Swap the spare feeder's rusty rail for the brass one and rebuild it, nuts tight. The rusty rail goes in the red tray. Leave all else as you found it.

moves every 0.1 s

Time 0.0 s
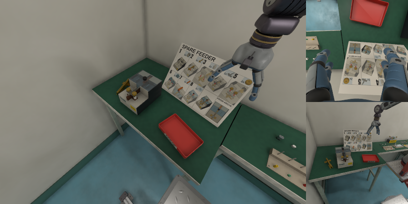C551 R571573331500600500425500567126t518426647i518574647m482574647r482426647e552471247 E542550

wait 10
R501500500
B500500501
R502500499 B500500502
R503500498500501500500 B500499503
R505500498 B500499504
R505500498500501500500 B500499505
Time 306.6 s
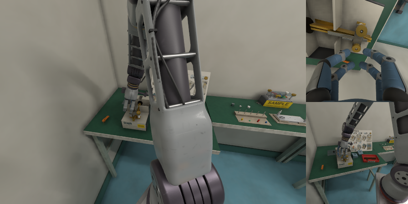C537 R461610384471596497511500401030t518476646i518523646m482514644r482484644e500483323 E450537

R527481511499468502500m500508502r500493502
R540486515499455503500m500505501r500496501
R550493519498448503500i500500501
R554497519498446502500
R556503520497446501500
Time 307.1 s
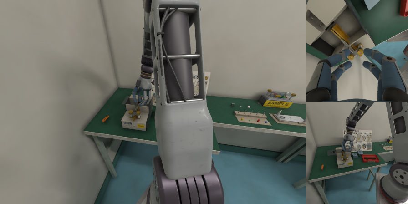C537 R482604391478594475576500436031t519477647i518524647m482523646r482478646e506487332 E450537

R556505520497445501500r500499500
R556510520496445501500
R556512519496445500500
R555515519497445499500
R554517518498445498500
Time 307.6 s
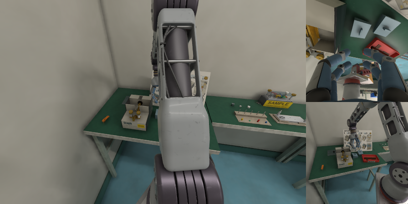C537 R512608400509592462597501526031t519477647i518524647m482523646r482477646e511497346 E450537

R552520517498445497500
R549524516498445497500
R542529514499447497500
R534531511499451497500
R520528506500463498500
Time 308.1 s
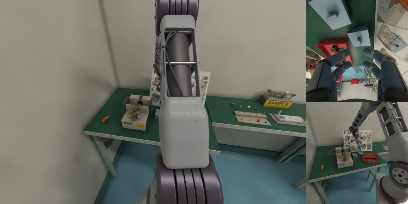C537 R536621408541590483538500593031t519477647i518524647m482523646r482477646e513500349 E450537

R509522503501475499500
R502513500501487499500
hold
R499501500
hold
hold
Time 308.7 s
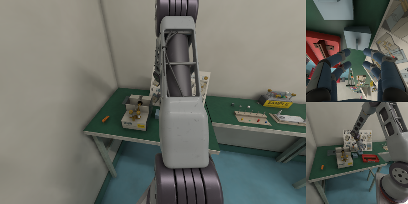C537 R539627409545589493515500599031t519477647i518524647m482523646r482477646e513501350 E450537

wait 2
R500505500500501501500t500503500i500496500m500498500r500503500
R500511501500502501500t500505500i500494500m500496500r500504500
R500513501t500505500r500504500
R500510500t500505500i500494499m500496500r500504500
R500506499t500505500i500494499m500496500r500504500
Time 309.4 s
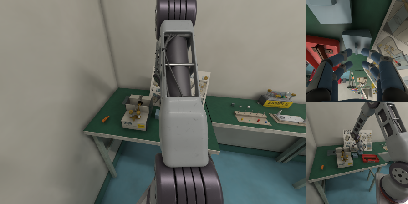C537 R539631409544590493517500599019t519483647i518518647m482519646r482481646e513503352 E450537

Rt500505500i500495500m500496500r500504500
Rt500505500i500496500m500496500r500504500
Rt500505500i500496500m500496500r500504500
Rt500505500i500495500m500496500r500504500
Rt500505500i500495500m500496500r500504500
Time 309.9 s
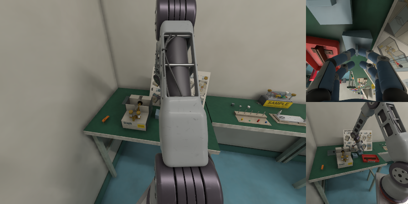C537 R539632409544590493517500599004t519490647i518511647m482513646r482487646e513503353 E450537

Rt499500500i500495500m500496500r500504500
Ri500500499m500496500r500504500
Rm500496500r500505500
Rt500501499i500501499m500496500r500505500
Rm500496500r500505500
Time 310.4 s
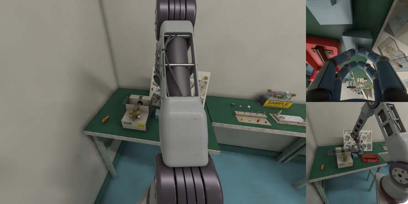C537 R539632409544590493517500599005t518490647i518511646m482508646r482493647e513503353 E450537

Rt501505498i500495498m500496498r500504498
Rt500511495i500485494m500487493r500513493
Rt500516493i500477489m500479488r500521488
R500498501t500516492i500476488m500478488r500522487
R500491501t500516492
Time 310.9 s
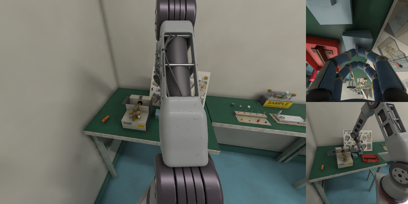C537 R539632409544590493517500599000t518492646i518509646m482505645r482495646e513503353 E450537

R499480500500501500500m500479488
R493462499500507500500
R484447498500515500500
R470442496500526500500
R458446494500535500500
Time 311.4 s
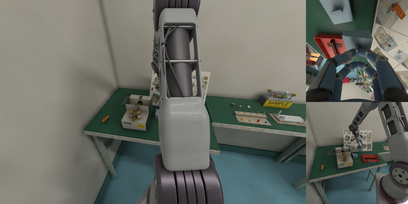C537 R533611408541590485536499593000t518492646i518509646m482505645r482495645e511496344 E450537

R445456493499542500500
R438465492499546500500
R433477491499550500500
R432485490499552500500
R435497490499553501500
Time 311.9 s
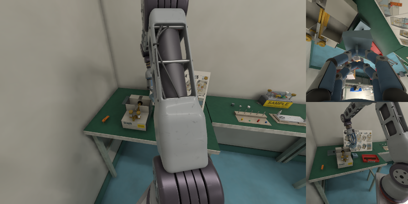C537 R501595403517590460592499538000t518492646i518509646m482505645r482495645e503497345 E450537

R443504491500550501500
R463510494500538501500
R481512497499524501500
R494509499499512501500
hold
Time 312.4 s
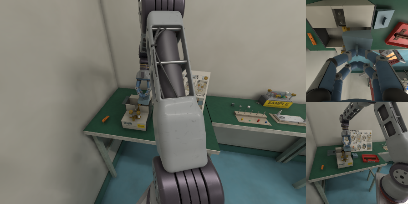C537 R483599400492590456598500483000t518492646i518509646m482505645r482495645e502498346 E450537

hold
R500501500
hold
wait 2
R500500500500501500500
R500501500500501499500
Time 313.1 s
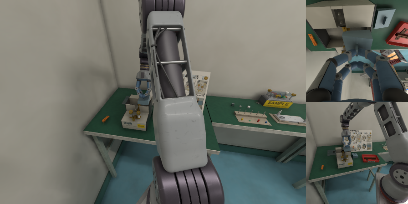C537 R483599400491590456598501481000t518492646i518509646m482505645r482495645e503498346 E450537

R500503500
R500504500500500499500
R500505500
R500506500
R500506499500500499500
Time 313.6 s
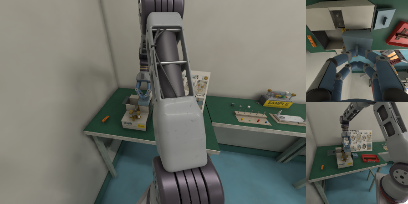C537 R483601400492590456598499481000t518492646i518509646m482505645r482495645e502498347 E450537

R500505499500500498500
R499505499499500498500
R499505499499500498500
R500505499500500498500
R501505500
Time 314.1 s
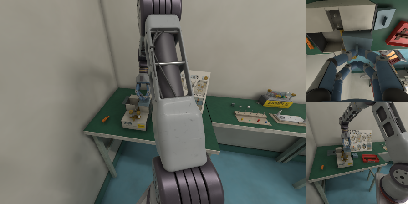C537 R483604400495589456598496481000t518492646i518509646m482505645r482495645e501500348 E450537

R501506500
R501506500
R500505500
R500505500
R500506500
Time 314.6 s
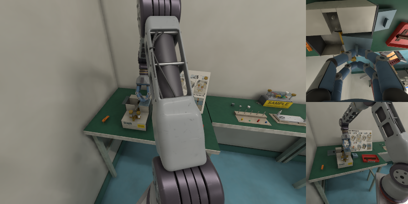C537 R483607400495590456598496481000t518492646i518509646m482505645r482495645e501501349 E450537

R500506500
R500505500
R500505500
R500506500
R500506500
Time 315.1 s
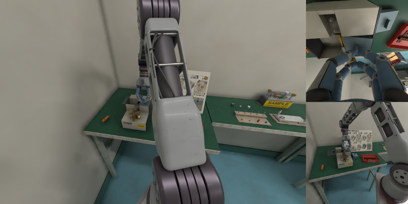C537 R483610400495590456598496481000t518492646i518509646m482505645r482495645e501502350 E450537

R500505500
R500505500
R500506500
R500506500
R501506500500500501500
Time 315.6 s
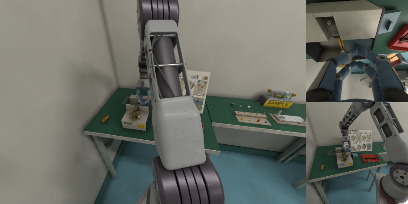C537 R483613400495590456598496481000t518492646i518509646m482505645r482495645e501503351 E450537

R501505500500500503500
R502505500501500503500
hold
R500500500500500500500
R499500500499500499500
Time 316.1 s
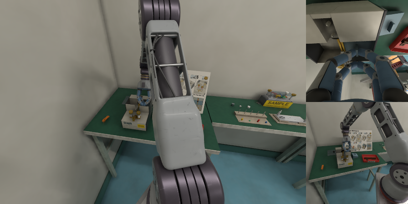C537 R483614400493590457598499481000t518492646i518508646m482505645r482495645e501503351 E450537

hold
hold
R500500500
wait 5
Rt500511495i501483492m500485492r500515492
Rt500503499i500495498m500495498r500505498
Rt500499500i500501500m500501500r500499500
hold
Rt500499500
Ri500500499m500501500r500500499
R500500500t500497500i500503500m500503500r500497500
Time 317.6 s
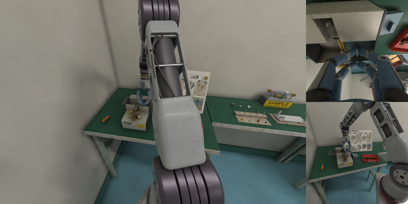C537 R483614400493590456598498481005t518490646i518511646m482508646r482493646e501503352 E450537

R500498500t500492500i500508500m500508500r500491500
R500492500t500490500i500510501m500510501r500489501
R501486500t500494500i500506501r500491501
R507480500i500502500m500505500
R515478500500500501500m500503500
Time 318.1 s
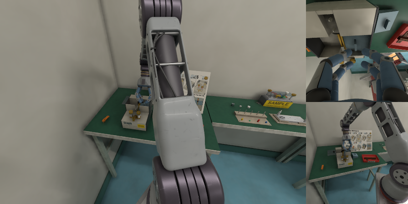C537 R485608400493590456598498481022t518481647i518519647m482518646r482482647e502501349 E450537

R533483501
R548495502500500501500r500499500
R553513502500500501500
R547530502
R534544501499499501500
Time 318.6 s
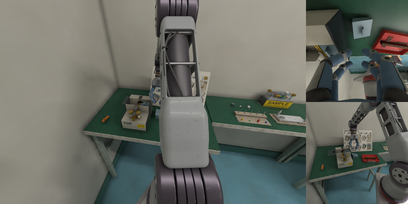C537 R508613401491589456598500481022t518481647i518519646m482519646r482481647e513501350 E450537

R520547500
R509539500
R503525500
R501512501
hold
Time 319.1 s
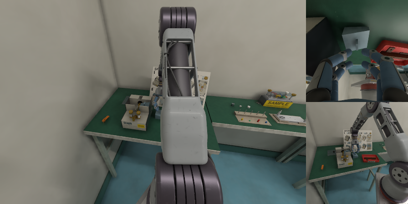C537 R511627401491589455598501482022t518481647i518519646m482519646r482481647e516509358 E450537

hold
hold
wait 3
R500505499t500503500i500497500m500497500r500504500
R499510499t500505500i500496500m500496500r500505500
R499513499i500496500m500495500r500505500
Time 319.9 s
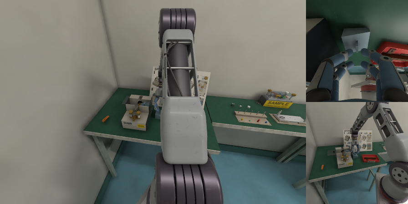C537 R511629400491589456598501482016t518484647i518516646m482517646r482484647e516510358 E450537

R500510499501499500500t500505500i500496500m500495500r500505500
R500506500t500505500i500496500m500495500r500505500
R500502500t500505500i500496500m500495500r500505500
Rt500505500i500495500m500495500r500505500
Rt500505500i500495500m500495500r500505500
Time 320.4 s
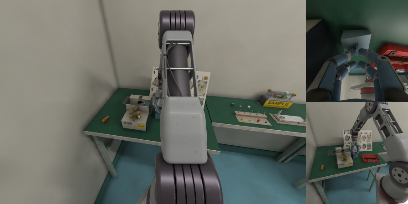C537 R511632400492590456598501482004t518491647i518511647m482510647r482491647e516511359 E450537

Rt501500500i500498500m500495500r500505500
Rt500501500m500497500r500502500
Rt500508497i500490496m500492496r500509496
Rt500515493i500481491m500483491r500518490
Rt500518490i500475486m500477486r500524485
Rr500522486
